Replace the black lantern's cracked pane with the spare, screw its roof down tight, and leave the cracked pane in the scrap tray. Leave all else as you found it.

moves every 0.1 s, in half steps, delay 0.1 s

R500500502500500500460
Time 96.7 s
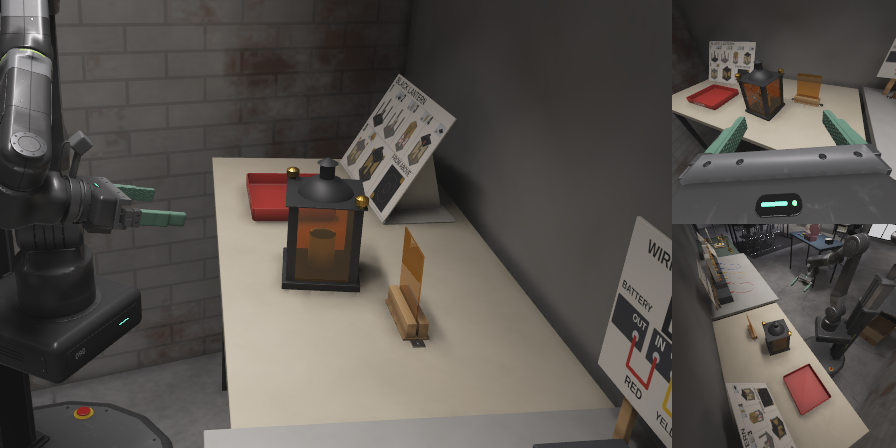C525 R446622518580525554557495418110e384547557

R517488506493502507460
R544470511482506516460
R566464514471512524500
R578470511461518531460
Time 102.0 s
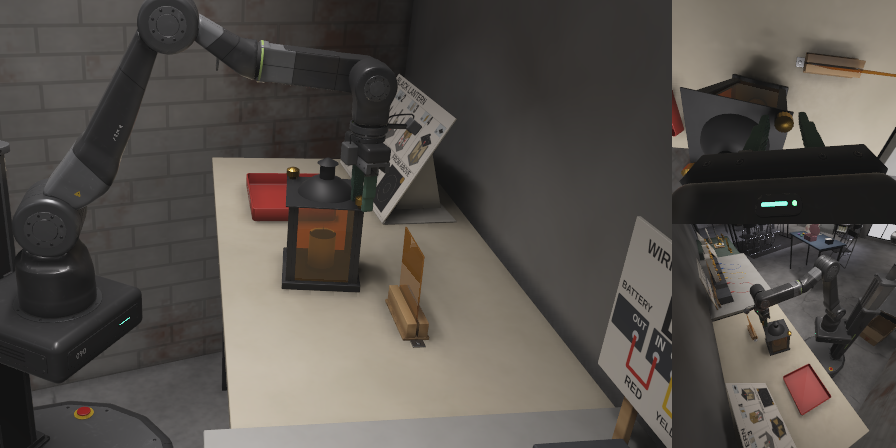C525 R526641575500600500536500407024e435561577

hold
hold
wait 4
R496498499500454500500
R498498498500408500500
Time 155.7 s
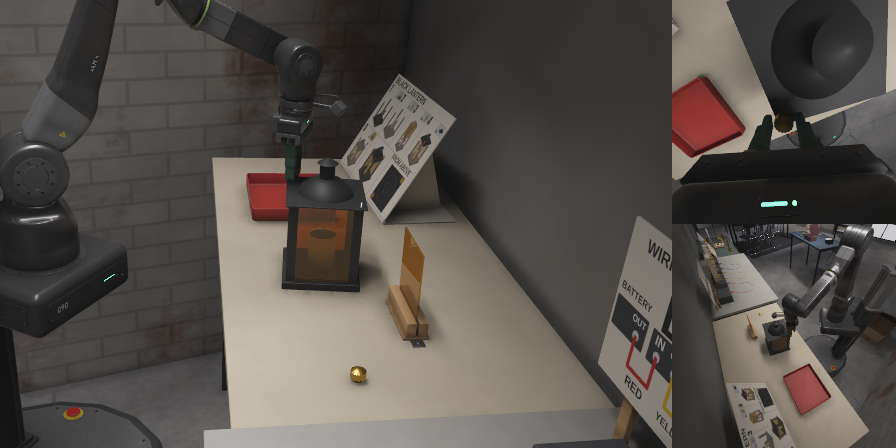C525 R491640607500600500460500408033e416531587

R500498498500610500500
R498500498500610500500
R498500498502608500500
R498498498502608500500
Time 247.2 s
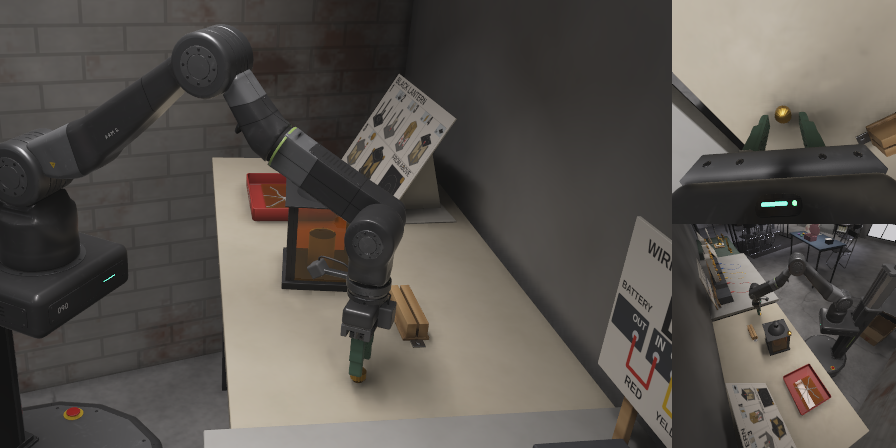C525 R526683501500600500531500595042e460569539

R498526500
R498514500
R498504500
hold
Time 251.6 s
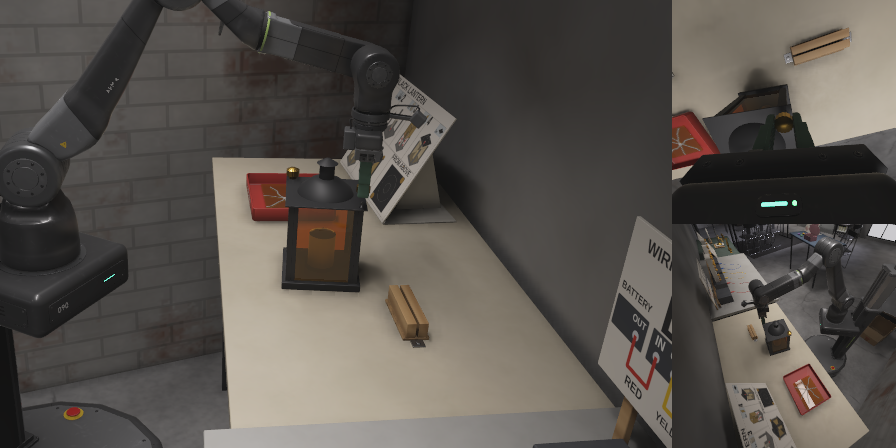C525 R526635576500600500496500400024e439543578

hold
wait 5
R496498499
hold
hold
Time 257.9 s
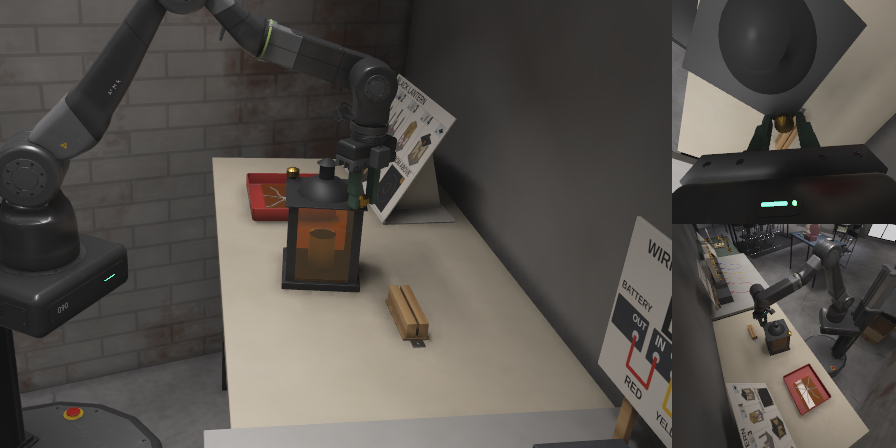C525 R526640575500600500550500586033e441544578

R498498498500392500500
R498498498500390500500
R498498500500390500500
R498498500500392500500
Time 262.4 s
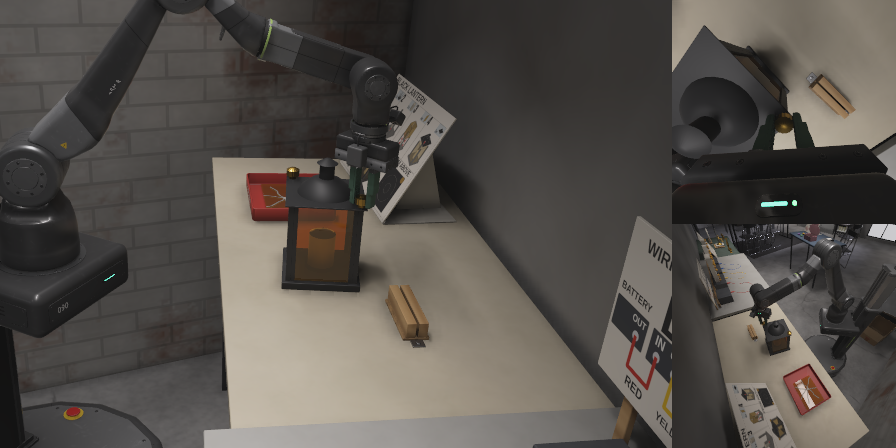C525 R526640576500600500562500421024e441544578

R498498498500564500509
hold
hold
hold
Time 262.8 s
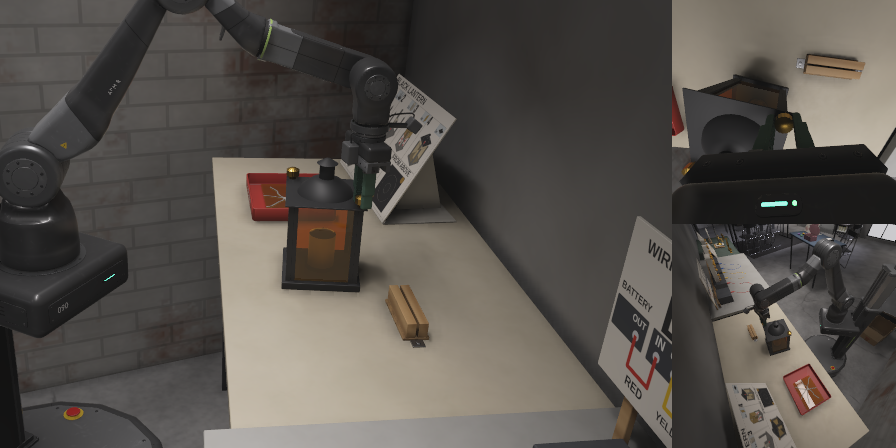C525 R526640575500600500537500407024e441544578

R496498499500500500500
hold
hold
R498498498500492500500
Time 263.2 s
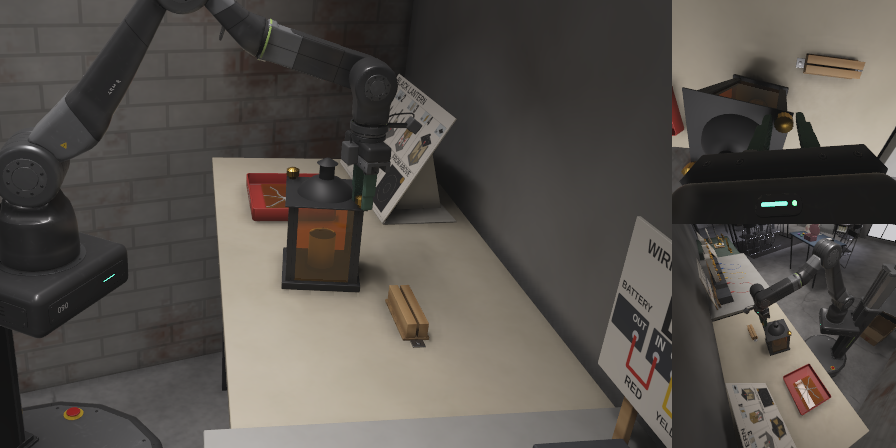C525 R526640575500600500537500407033e441544578

R498498498500454500500
R498498498500412500500
R498498498500394500500
R498498500500392500500
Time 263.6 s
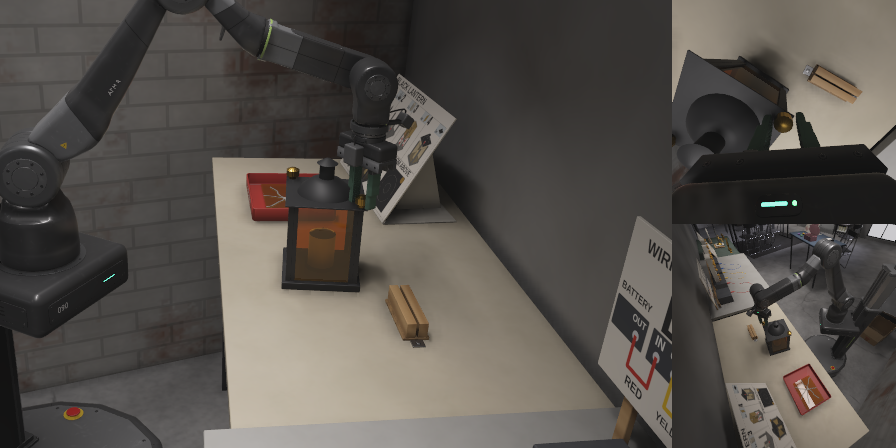C525 R526640575500600500581500441033e441544578

R498498500500392500500
R498498498500390500500
R498498498500390500500
R496498499500390500500
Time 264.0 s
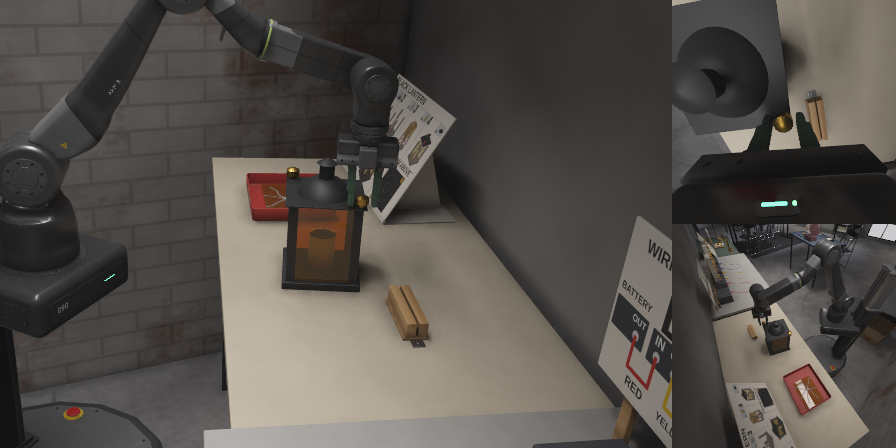C525 R526640575500600500598500520033e441544578

R496498500500390500500
R498498500500392500500
R498498498500392500500
R498498498500390500500
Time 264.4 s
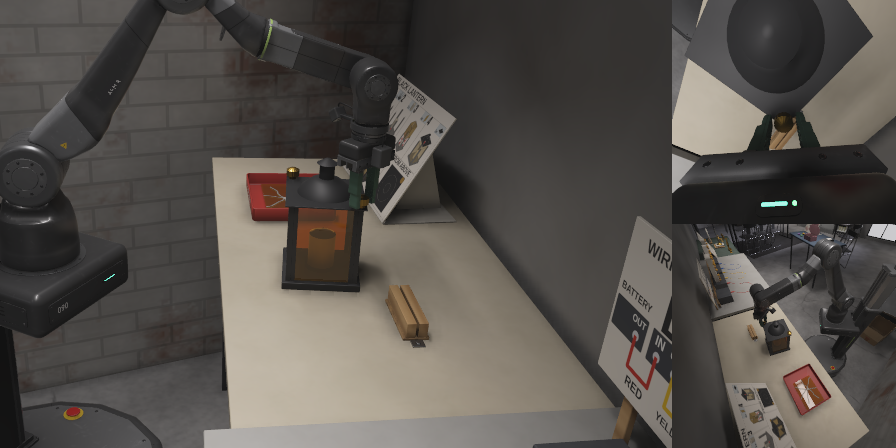C525 R526640575500600500541500591033e441544578

R498498498500390500500
R498498500500392500500
R498498500500392500500
R498498498500390500500
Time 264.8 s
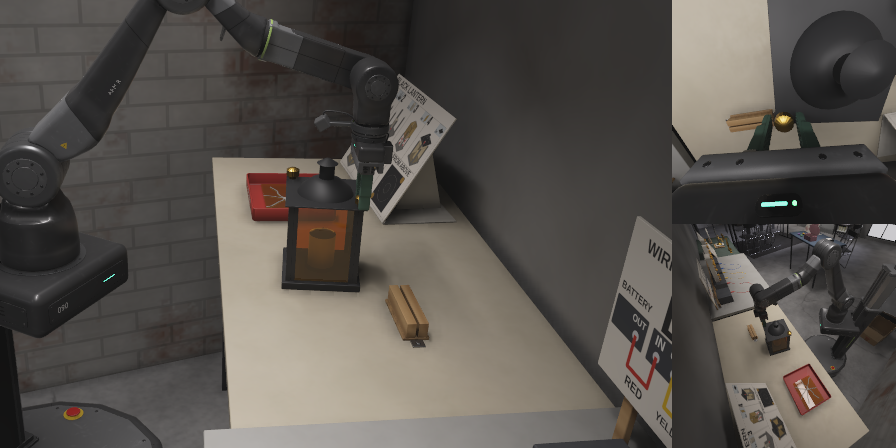C525 R526640575500600500470500595033e441544578

R498498498500390500500
R498498498500392500500
R496498500500392500500
R496498500500390500500
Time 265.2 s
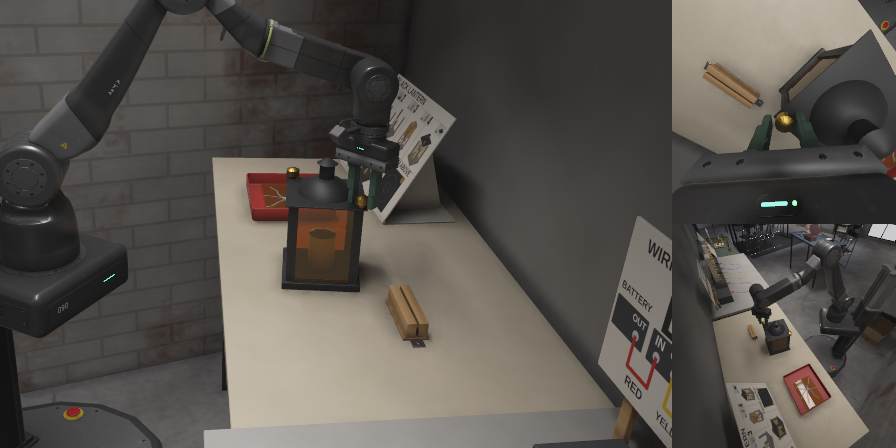C525 R526640575500600500405500532033e441544578

R498498498500390498500
R498498498500392498500
R498498498500392500500
R498498498500398500500
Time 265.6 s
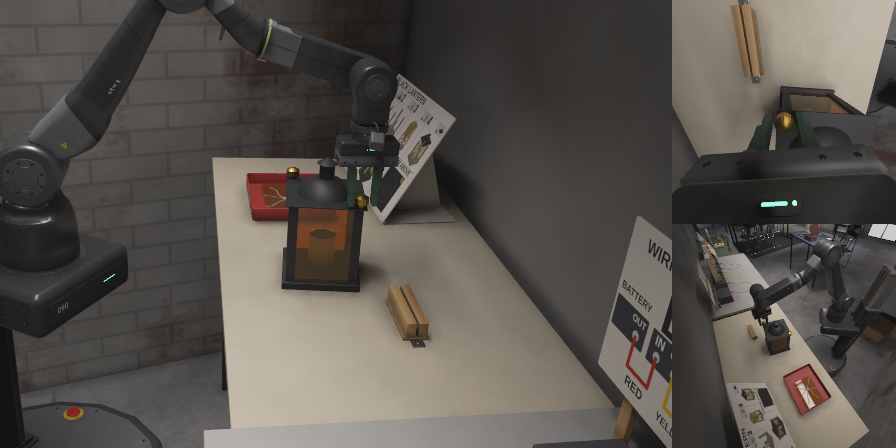C525 R526640575500600500408500460033e441544578

R498498498500436500500
hold
hold
R498498500500500500467
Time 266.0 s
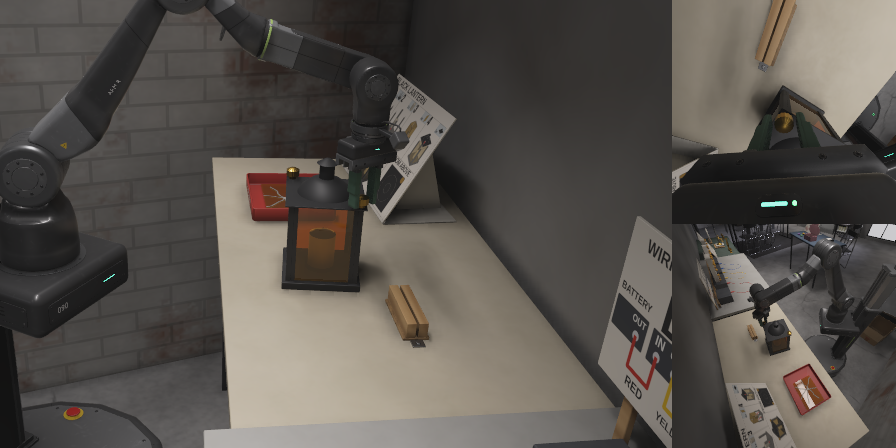C525 R526640575500600500423500436033e441544578

hold
hold
hold
hold
hold
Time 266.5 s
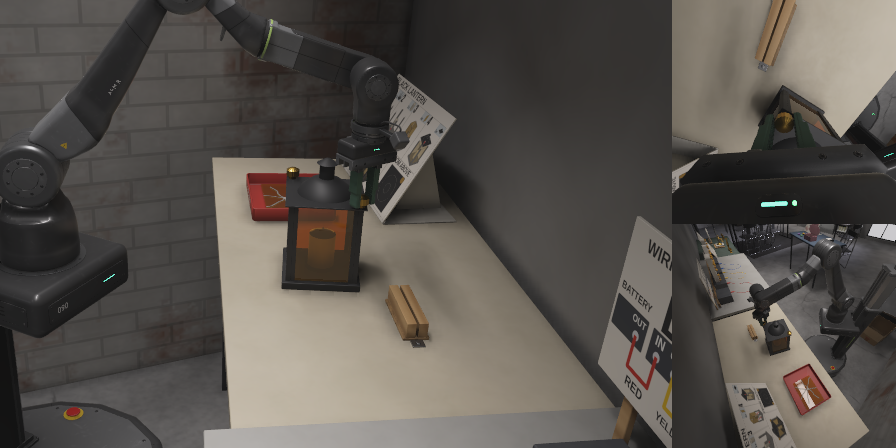C525 R526640575500600500423500436025e441544578

hold
hold
R498498498500546500500
R498498498500594500500
R498498498500608498500
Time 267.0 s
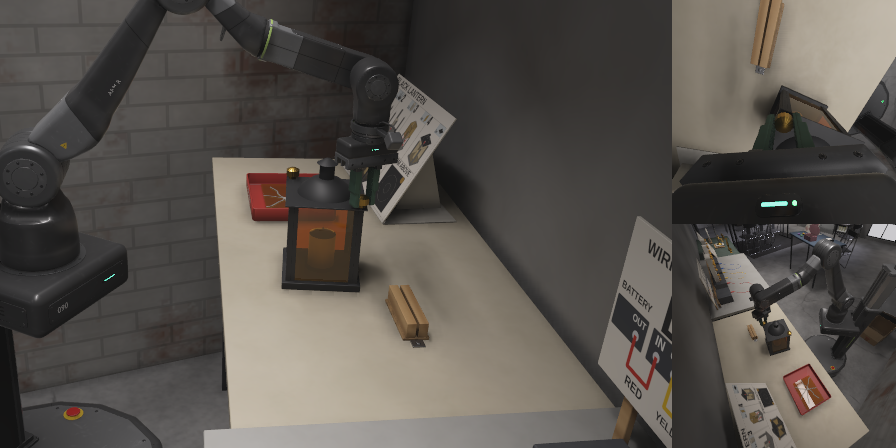C525 R526640575500600500406500466024e441544578

R498498500500608498500
R498498500500610500500
R498498500502610500500
R498498500500610498500
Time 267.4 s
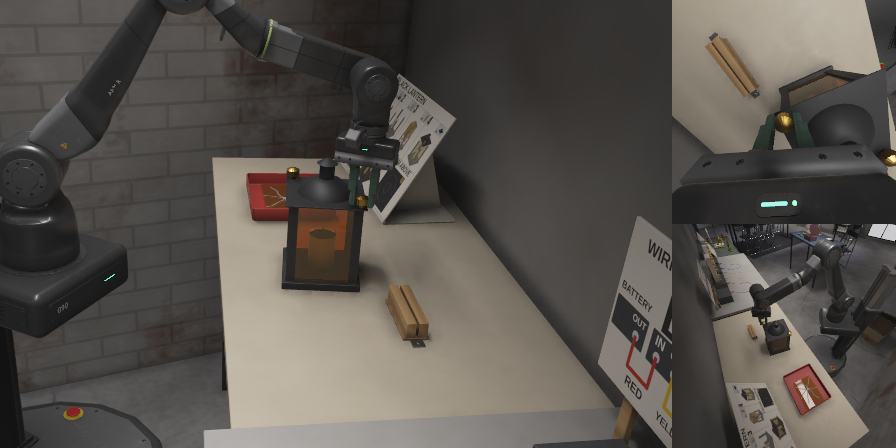C525 R526640575500600500412500547024e441544578

R498498498500608498500
R498498498500608500500
R498498498500610500500
R500498498500610498500
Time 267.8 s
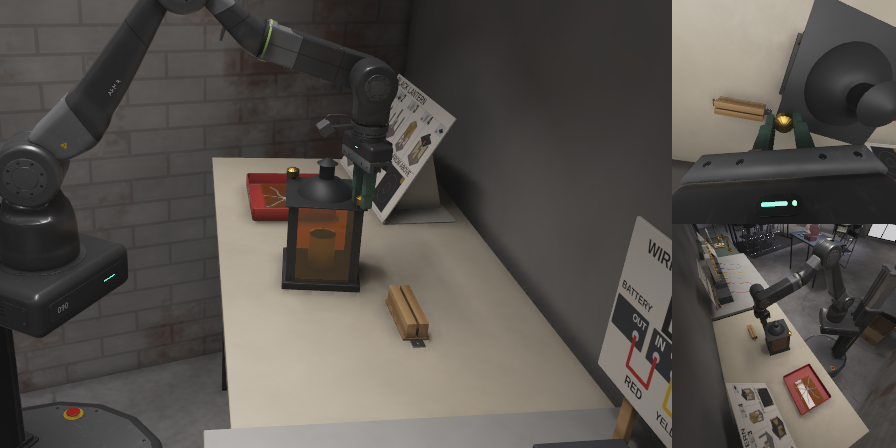C525 R526640575500600500476500597024e441544578

R500498498500610498500
R500498498500610500500
R500498498500608500500
R500498498500608498500
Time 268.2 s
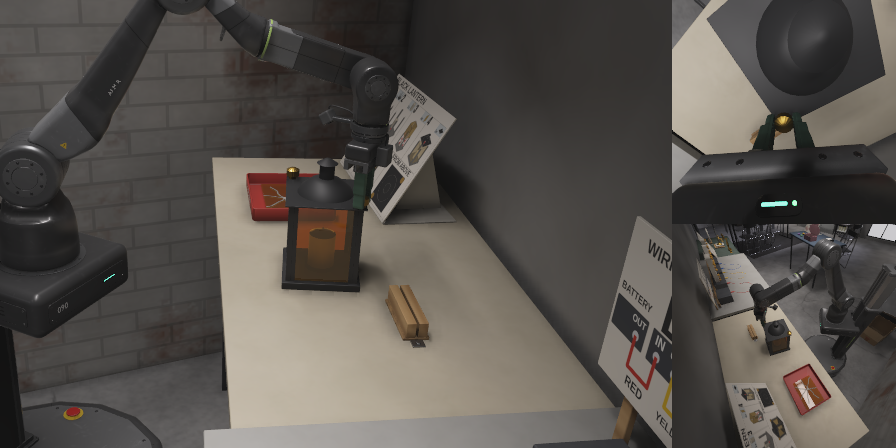C525 R526640575499600500556500583024e441544578

R500498498500610498500
R498498498500610500500
R498498498500610500500
R498498498500608500500
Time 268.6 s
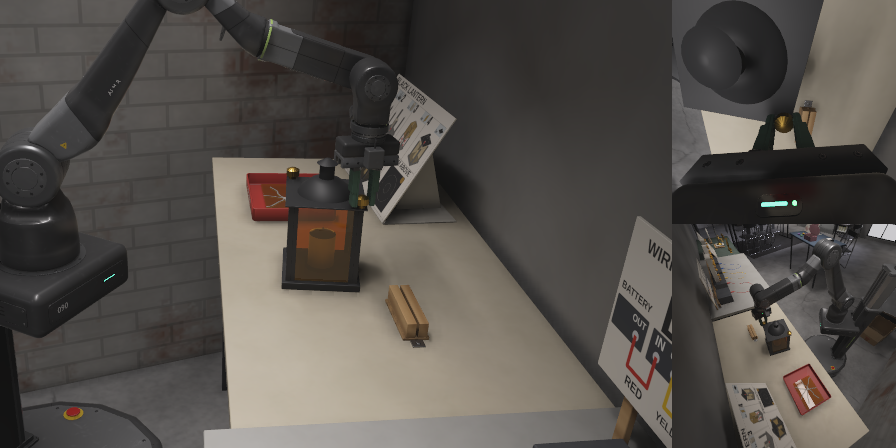C525 R526640575500600500599500513024e441544578

R498498498500608500500
R498498498500610500500
R498498498500610500500
R498498498500610500500
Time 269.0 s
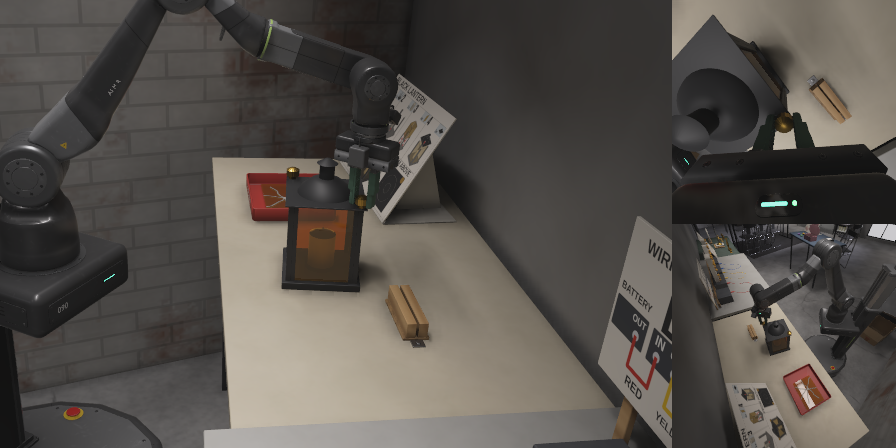C525 R526640575500600500576500435024e441544578

R498498498500602500510
R498498498500562500508
R498498498500520500500
hold
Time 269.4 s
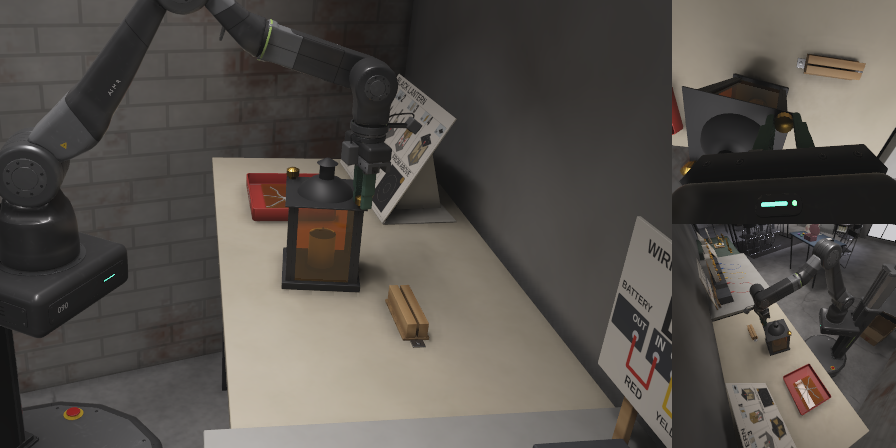C525 R526640575500600500537500407032e441544578

R498498498500500500500
R496498499
R496498499500492500500
R498498500500454500500
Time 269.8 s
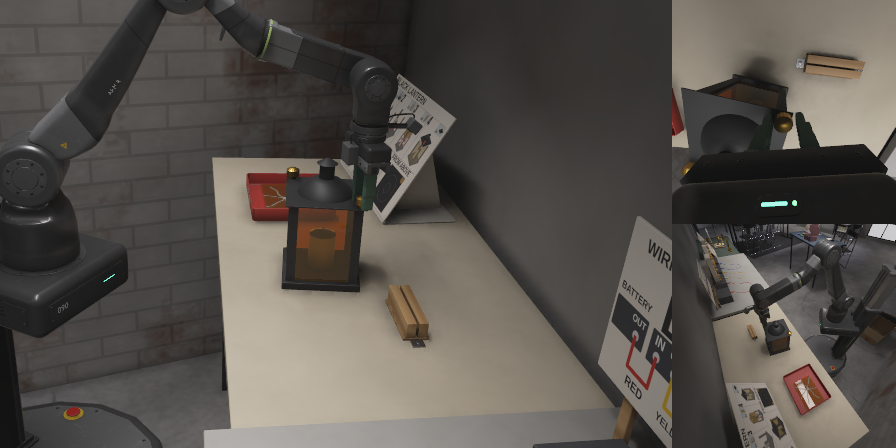C525 R526640575500600500539500408032e441544578

R498498500500412500500
R498498498500394500500
R496498499500392500500
R498498498500390500500
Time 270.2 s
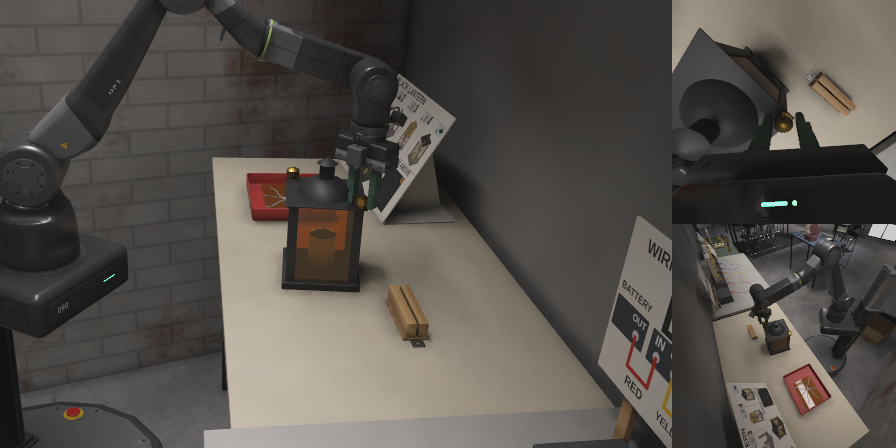C525 R526640575500600500591500458032e441544578

R498498500500390500500
R498500500500392500500
R498498498500392500500
R498498498500390500500
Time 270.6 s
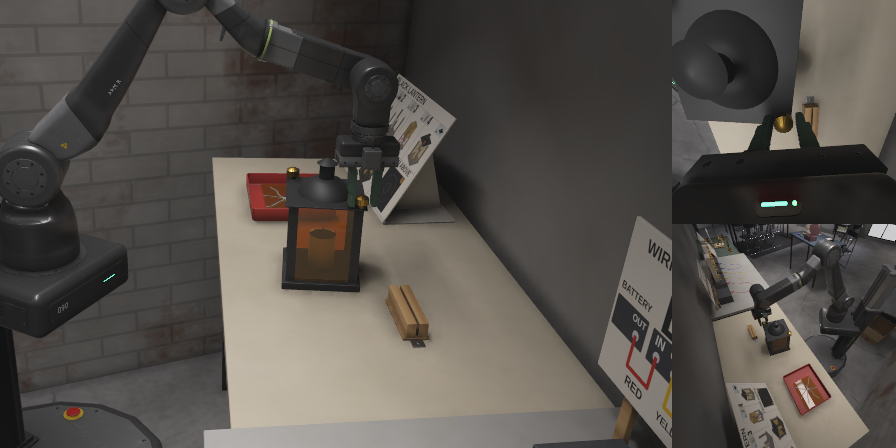C525 R526640575500600500592500540032e441544578

R496498499500390500500
R496498500500390500500
R498498500500390500500
R498498498500392500500
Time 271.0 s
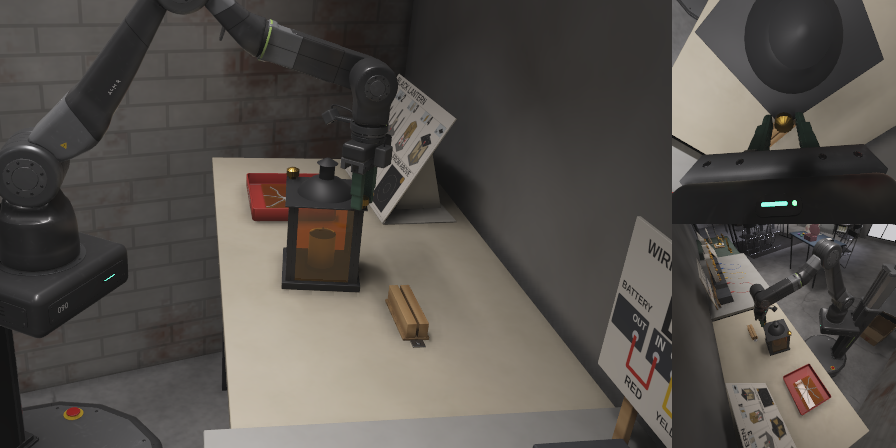C525 R526640575500600500531500595032e441544578

R498498498500392500500
R498498498500390500500
R498498498500390500500
R498498498500392500500
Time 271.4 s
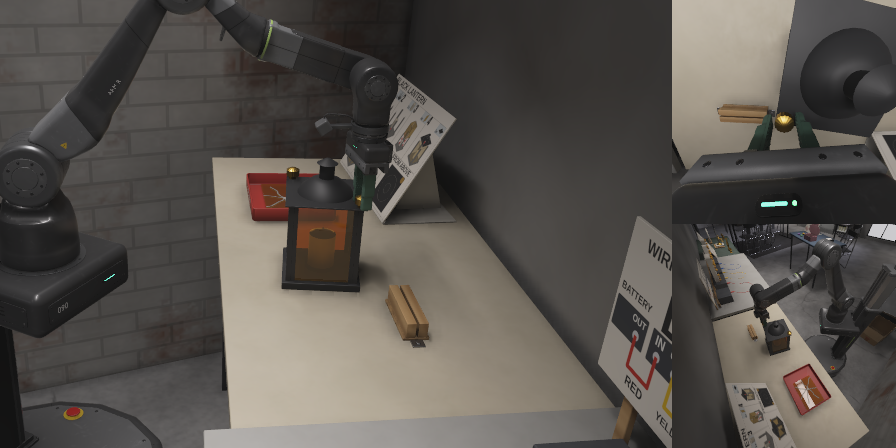C525 R526640575500600500450500587032e441544578

R496498500500392500500
R496498500500390500500
R498498498500390500500
R498498498500392500500
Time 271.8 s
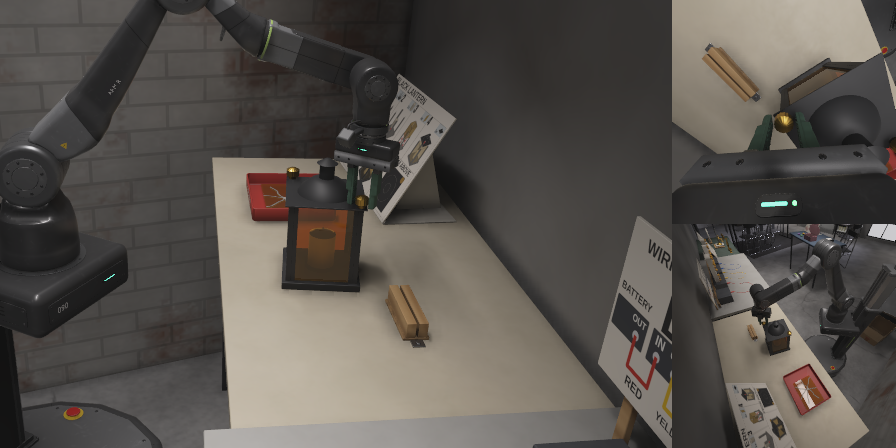C525 R526640575500600500402500521032e441544578

R498498498500400498500
R498498500500436498500
R498498500500478500500
hold
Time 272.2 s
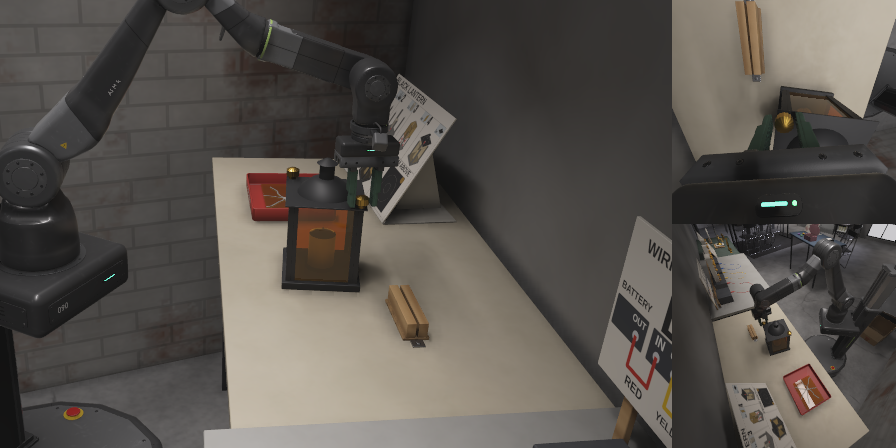C525 R526640575500600500404500473032e441544578

R498498498500500500467
hold
hold
hold
hold
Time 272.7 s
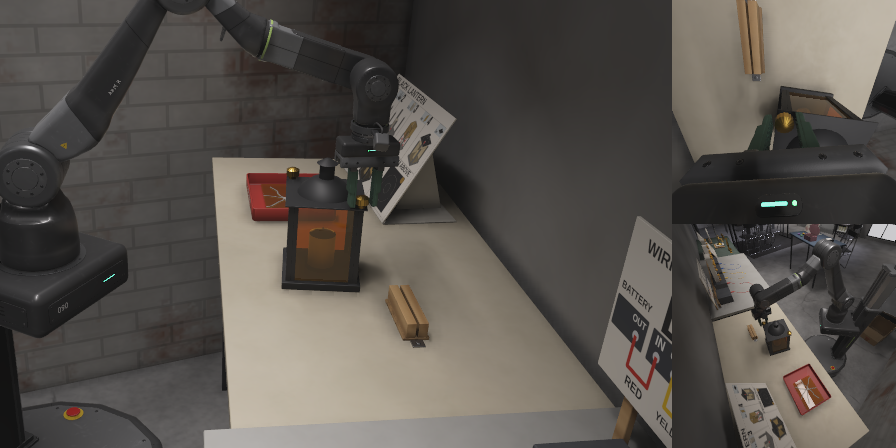C525 R526640575500600500404500473025e441544578

hold
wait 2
R498498498500548500500
R498498498500594500500
R498498498500608500500
